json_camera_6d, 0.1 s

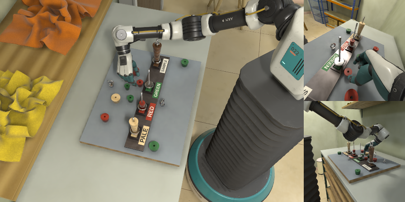R -72 -101 1327, 36 53 76, -17 84 -51, 26, tips 15 18 124, 15 76 126, 7 43 74, -10 40 66, -21 39 60. Base. Camera 1162, 0 -52 -86
{"arm": {"position": [-0.072, -0.101, 1.327], "rotation": [0.915, -0.053, -0.400, -0.173, 0.845, -0.506], "gripper": 0.026, "thumb": [0.015, 0.018, 0.124], "index": [0.015, 0.076, 0.126], "middle": [0.007, 0.043, 0.074], "ring": [-0.010, 0.040, 0.066], "little": [-0.021, 0.039, 0.060]}, "base": [0.000, 0.000, 0.000]}

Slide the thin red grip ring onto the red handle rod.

{"arm": {"position": [-0.071, -0.105, 1.332], "rotation": [0.918, -0.069, -0.390, -0.151, 0.850, -0.505], "gripper": 0.026, "thumb": [0.015, 0.018, 0.124], "index": [0.015, 0.076, 0.125], "middle": [0.007, 0.043, 0.074], "ring": [-0.010, 0.040, 0.066], "little": [-0.021, 0.039, 0.060]}, "base": [0.000, 0.000, 0.000]}
